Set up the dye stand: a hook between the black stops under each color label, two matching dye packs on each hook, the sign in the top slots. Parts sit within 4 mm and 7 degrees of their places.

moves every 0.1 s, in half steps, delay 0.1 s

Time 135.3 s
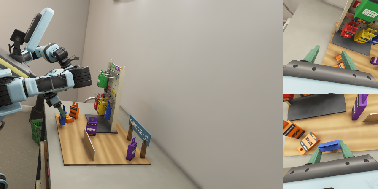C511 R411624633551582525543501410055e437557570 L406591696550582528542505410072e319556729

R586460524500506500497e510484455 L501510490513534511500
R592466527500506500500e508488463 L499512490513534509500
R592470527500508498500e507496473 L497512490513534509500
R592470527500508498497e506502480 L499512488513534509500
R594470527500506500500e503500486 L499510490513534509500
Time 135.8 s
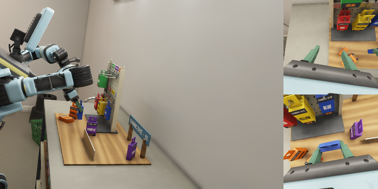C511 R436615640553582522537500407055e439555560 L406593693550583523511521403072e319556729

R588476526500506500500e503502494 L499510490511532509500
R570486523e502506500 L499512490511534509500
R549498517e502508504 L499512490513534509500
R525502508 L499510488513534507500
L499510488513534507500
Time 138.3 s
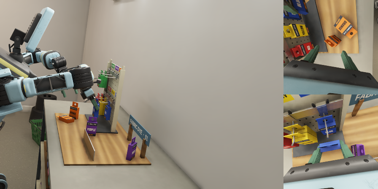C511 R452611645554582520535501406055e440556560 L404608678546589499413546515072e321562730

L500500500500500500500
hold
L500500500502502500500
L500504496506514501500
L499508492510528499500
L499510488512534499500e500498500
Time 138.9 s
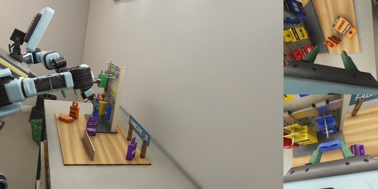C511 R452611645554582520535501406055e440556560 L404609677546589497415545527072e321563730

L499510488512536499500
L497510488512536499500
L497512490512536499500
L499512490512536499500
L499512490512536499500
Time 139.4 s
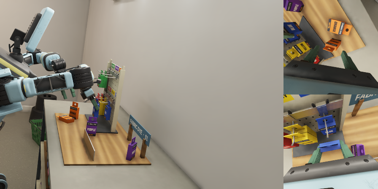C511 R452611645554582520535501406055e440556560 L404612674545589492430541559072e322564731

L499510488512534499500
L499510488512534497500
L499510490512536497500e500498500
L497510490512536497500
L499510490513534495500
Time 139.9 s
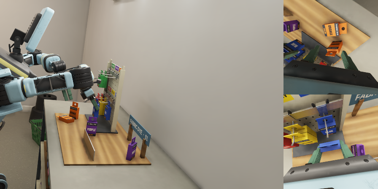C511 R452611645554582520535501406055e440557560 L404614671544589488455533583072e323565731

L499510488513534495500
L499510490512534497500
L499510490510534497500
L499510490511536495500
L499510490513536493500
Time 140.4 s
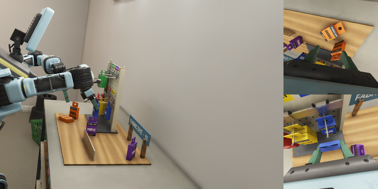C511 R452611645554582520535501406055e440556560 L403617668543589484487524596072e324567731

L499510488513534493500
L499510488511534495500e502498500
L499510490511534495500
L499510490511536493500
L497512490511536493500
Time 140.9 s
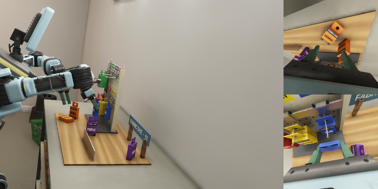C511 R452611645554582520535501406055e440556560 L403620665542588479521513597072e324568731

L499512490511534491500
L499514488511534491500
L497518490511532493500
L497522492509526495500
L499524494506516497500
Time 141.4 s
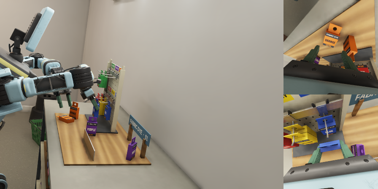C511 R452611645554582520535501406055e440556560 L402625662542587475549501587072e325571731

L500516498504508498500
hold
L500500500
hold
hold
R516500505 L502522498498500498497e500508502
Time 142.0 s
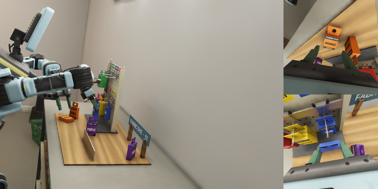C511 R452611645554582520535501406055e440556560 L402627662541588475552499585072e326572731

R531500511502500500500e500502502 L505546494496500496500e502520502
R537506514e502508504 L503564494498500496497
R537508514e504514504 L502564498
R533510511 L500546498500502500497
R529508511 L500524500
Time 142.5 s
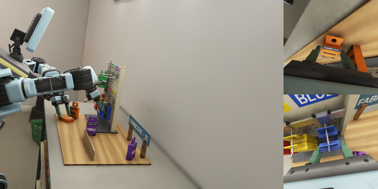C511 R461613648553582521535501406055e441559561 L403641661543586474553499585063e328579731

R518504506 L500510500500500500497
hold
L498498500500500500497
hold
L500500500500500500497
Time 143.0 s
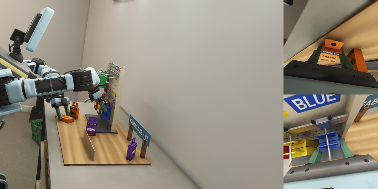C511 R464614649554582521535501406055e441560561 L403642661543586474553499585057e328580731

hold
R500500500500500500513 L500500500500500500497
hold
L500500500500500500497
L500500500500500500497
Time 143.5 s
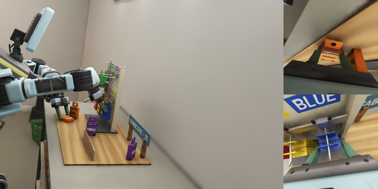C511 R464614649554582521535501406068e441560561 L403642661543586474553499585055e328580731

R496500500 L502496500498498500497
R477500492500502500500 L502478498498494500497
R458500480500504500500 L504458498496490500500
R456498456500508500500 L509452495492478501497
R468500435500512500504 L513458495490468503500
R498500415500516500500e508490438 L517466494487464505500
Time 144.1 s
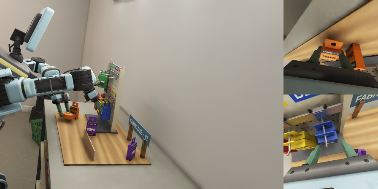C511 R455613642555582519531502405068e441558556 L404634660546585475542504591055e328576731

R527500402500520500500e507492424 L517472492487464505500
R544500398498522502500e506498416 L517478494488464503500
R548500398498522502500e504506414 L517478494486466501500
R551498402500522500500e500508418 L515478495486466501500
R555498403500522500500e495510421 L515478493486464501500
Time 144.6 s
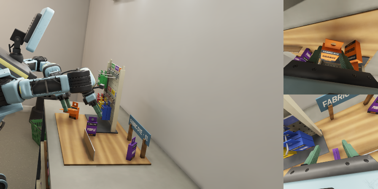C511 R464613615557582508512502401072e443558534 L409626658551584481509517598055e332574729

R559500407498522500500e493510427 L515480493486464501500
R565498410498522500500e490512433 L517478494484464500500
R568498414498520500500e488510439 L517478494484466500500
R572500416500522500500 L515480493484466500500
R574498421500522500500 L515478493484466500500
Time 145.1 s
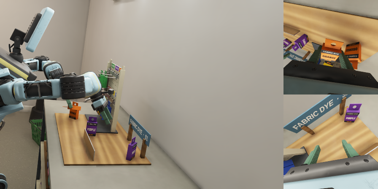C511 R481613591557582496492501400072e440561516 L413621657555582486477531592055e337573727

R578500423500520500500 L515478493484466498500e517486490
R581500427500520500500 L515478495484466498500
R583498430498520498500 L515480495482466498500
R578498435498520498500e498502496 L515480493482466498500
R572500441500518500500 L515478493482466496500
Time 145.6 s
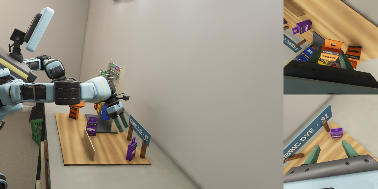C511 R503613570555582485473501404072e438565510 L417615655560580492450545574055e342571724

R552512459500512500500 L515478493482466496500
R526524478500508498500 L515478495482466496500
R511518493 L515478493480468496500
L515478493480468496500
L515480493480468496500
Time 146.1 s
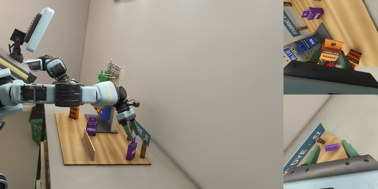C511 R512616562554582480464501407072e439567510 L421609653564577497432558545055e347570721

L515478493480468494500
L515478493480468494500
L515480493482470494500e517494488
L508488497488482495500e509492491
L502496500496494498500
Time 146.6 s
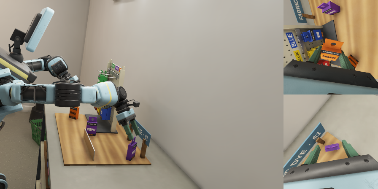C511 R512616562554582480464501407072e439566510 L425603651567574503426566513055e351569718

hold
L500500500
L502498498498498500500
L506490497492486497500
L511484495484474495500
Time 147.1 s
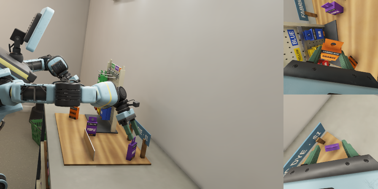C511 R512616562554582480464501407072e439566510 L425603651568574503426567509055e352569718

L515480493478470494500
L515478493479470492500
L515478493479470492500
L515478493479470492500
L515476493479470490500
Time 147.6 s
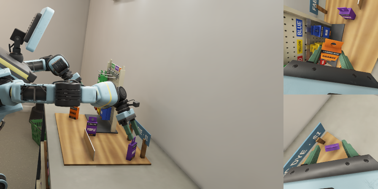C511 R512616562554582480464501407072e439566510 L429597649570571508433570475055e357569714

L515478493479470490500
L515478493477470490500
L515478493477472490500
L515478495477472490500
L515478493477472490500
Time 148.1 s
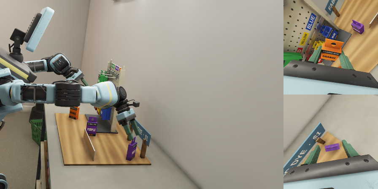C511 R512616562554582480464501407072e439566510 L433591648574566513450566444055e361569710

L515478493477472488500e514492483
L515478493477472488500e514492483
L515476493477472488500
L515476493475474488500
L515478493475474486500
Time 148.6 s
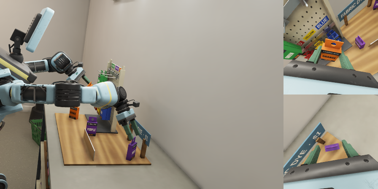C511 R512616562554582480464501407072e439567510 L437585646576562518475554420055e365569705

L515480493477474486500
L515478493477474486500
L515478493475474486500
L513478493475476486500
L513478493475476486500
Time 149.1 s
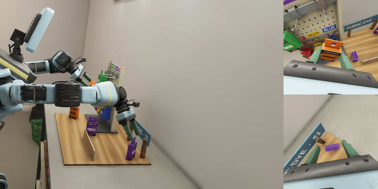C511 R512616562554582480464501407072e439567510 L441579644579557523503535406055e369569700

L515478493475476486500e512494481
L517478494475476484500e505478484
L518478496475476484500e505482486
L524480498475478486500e510494483
L532486503481484488500
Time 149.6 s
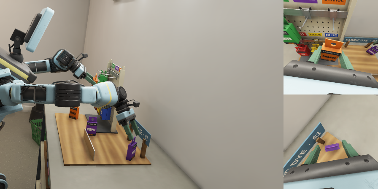C511 R512616562554582480464501407072e439566510 L445573642581552528528509404055e372567695

L533494509489490491500
L522498506
hold
L500500500500500500500
hold
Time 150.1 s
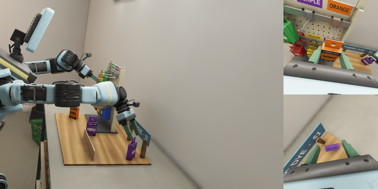C511 R512616562554582480464501407072e439567510 L451571643581550529534500406055e373568694

hold
R500522500500500502497 L516500505
R500546500 L531500511500500498500
R500564500500500502497 L539504514
R500568500500498500497 L541508514
R500548500e502512500 L545508516
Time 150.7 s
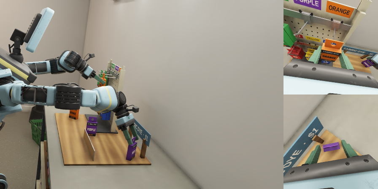C511 R512627562553582480464501407066e440571511 L457572646582550530534500406055e374569692

R500524500500500500497 L546504518
L541504516
R498504500500500500497 L533508513
R500500498500500500500 L519504508
R500500498500500500497
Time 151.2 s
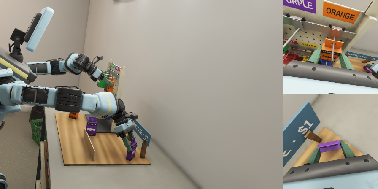C511 R512632562554582481465501407060e440572511 L468574650582550530534500406055e376570690

hold
R500500500500500500497
R500500500
R500500500500500500497 L500500500500500500513
hold
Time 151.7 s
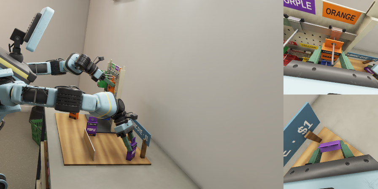C511 R512632562554582480464501407055e440572511 L468574650582550530534500406061e376570690

R500500500500500500497
R500500500500500500497
R500496500500500500497 L496500500
R500476502500498500500 L477500492500498502500
R497452506500496500497 L453502485498494502504
R486428519500494500500 L428514493493486505500
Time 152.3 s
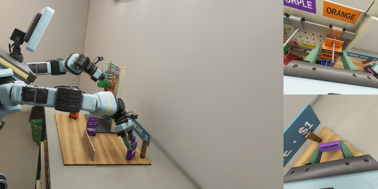C511 R512628562554582481465501406055e440570510 L465574649581550530535500406070e375570691

R474418536500490500500 L413532510491478509500e488496523
R460430558500486500500e497482506 L419546530489472513500e477476530
R449446573500484500500e502468524 L427554547489468515500e469462533
R444460579500486502500e503462534 L431558552487466515500e467460531
R442460581500486500500e504466539 L431558552487466515500e465458529
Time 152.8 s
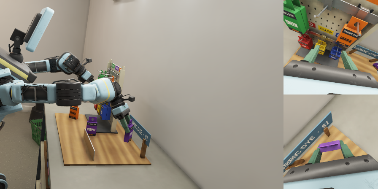C511 R503610576556582488477501403055e440562515 L444585655567561543556496417072e368563699

R442466579500484500500e504474541 L431558550487468515500e465460527
R442464581500484500500 L431558550487468515500e462456524
R440466583500484502500 L431558550486466517500e466470523
R440464583500484500500 L431556548486466517500e468478523
R442464581500484500500 L431556546487468515500e471498527
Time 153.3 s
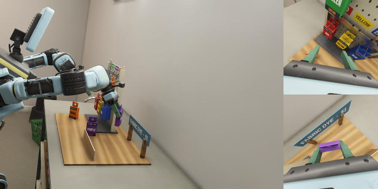C511 R486600599557582496491501400055e440555528 L425601669543574551580496439072e359554707

R442464581502486500500 L436554544489470513500e473504528
R440466581502486502500 L453554532491478511500e480500518
R440464583500484500500 L474544518495488506500e491500507
R442464581500484500500 L489526505e500508504
R442464581500484500500 Le502508502
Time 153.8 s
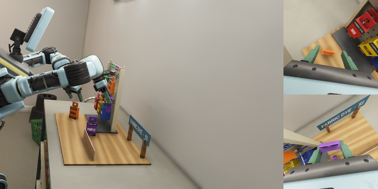C511 R470591621557582504506501400055e439547544 L413614678526581552590500457072e354555711

R440464581500484500500
R440466581500484500500
R442464581502484500500
R442464581502484500500
R440464581500484500500
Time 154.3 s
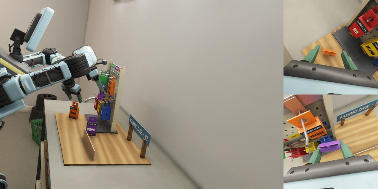C511 R454581644555582513521501402055e433542563 L413615678525581552590500457072e354556711

R440464581500484500500
R449468575500486500500e460484562
R462474567500488500500e463488555
R491484549502492500500
R517494532502496500500
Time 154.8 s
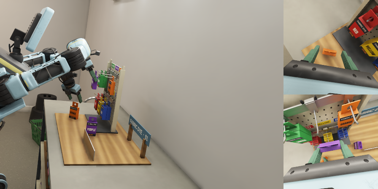C511 R441572664553583519533501406055e423539579 L413614678526581552590500457072e354556711

R519502514
hold
hold
R500498500
hold
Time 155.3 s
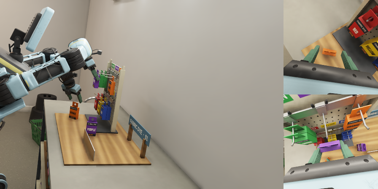C511 R444572667553582521534501406055e423540580 L413615678526581552590500456072e354556711

hold
hold
R516502505500498498500 L500524502498500500497
R531504511 L502550502
R539510516 L502566502
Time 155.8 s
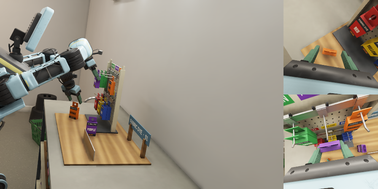C511 R447572668553582521535501406055e423541581 L413620678526582551590499457069e355559712

R541510516 L500566500500498500497e516530496
R543508516 L498548498
R545504516 L500524498500500500497
R541504516 L500508500
R533506513 L500502500500500500497
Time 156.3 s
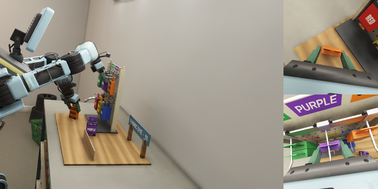C511 R459574672553582521535501406055e423546586 L413630678525582552590499457063e358564711

R517504508
R506500503500500498500 L500498500500500500497
hold
L500500500500500500497
hold
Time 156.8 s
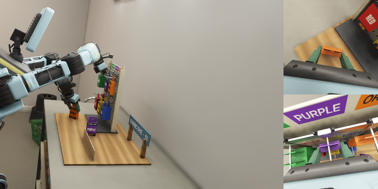C511 R461575673554582521535501406055e422547587 L413630678525582552590499457056e358564711

L500500500500500500497
R502500500500500500513
L500500500500500500497
L500500500500500500497
L500500500500500500497
R488500497500498500500
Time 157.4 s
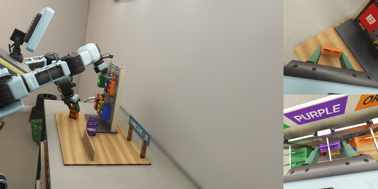C511 R461575673554582521535501406068e422547587 L413630678525582552590499457055e358564711

R467500489500494500500 L500500500500500500497
R452504475500486500500
R449514463500476502500
R462524456500468502504
R482530452500466502500
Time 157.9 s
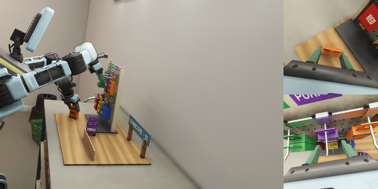C511 R451577667550582528548501412068e430545574 L413630678525582552590499457055e358564711

R498534454500464502500
R504536454500464502500e537522425
R504536454500464500500 L500488498
R502536454498464500500 L502466496500502500500
R502534454498464502500 L515440487500510500500
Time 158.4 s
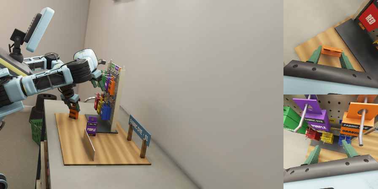C511 R450586654538582543574501433072e440552553 L413628678525582552590500457055e357562711

R502534454500466502500 L531424471498520500500
R502534454500466502500 L542418456500526500500e506454474
R502534454500464500500 L549420448500530500500
R503534452500464500500 L553420445500534500500
R505536452500464502500 L553420445500534500500
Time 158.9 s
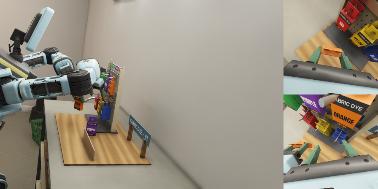C511 R451596642522582553592501462072e444562535 L423608667536582545579499438055e359552705

R503534452500464502500 L551420447500534500500
R503534452500464500500 L551420445498534498500
R503534452500466500500 L551422445498534498500
R501536452500466500500 L551420447500534500500
R501536450500464500500 L553422447500534500500e514474457
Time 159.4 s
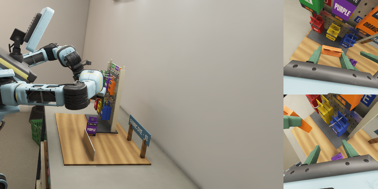C511 R452605629503582557600501494072e443573520 L437586652548582531555499416055e363545695

R503534450500464500500 L553426451500532498500
R502536460500470502500 L549446467500524498500
R500538474498480500500 L547474488500514500500
R501530488498490500500 L536492503500506500500
R500516496 L518498504
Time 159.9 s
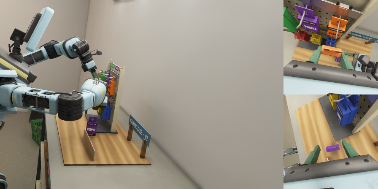C511 R452615618488582556598501520072e442580513 L450572643553582520535500406055e367543686

hold
L498500500500500498500
hold
hold
hold
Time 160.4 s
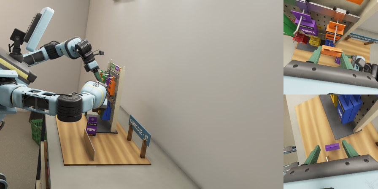C511 R452616618488582556598501520072e442580513 L452572644554582520535499406055e367543686

hold
R500520500502500500497e498500496 L516500505500502500500
R500544502 L531502513502502500500
R502562500502502500497 L537508514
R500566500 L537512514
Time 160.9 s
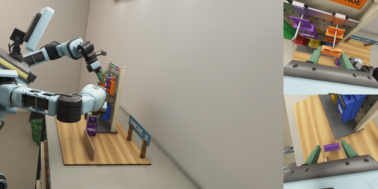C511 R452624618488581557598501520066e442582512 L457572646554582520534500406055e369544684

R498548500500500500497 L535510513
R498522500 L527508511
R500508500500500498497 L516504505
hold
R500500500500500500497
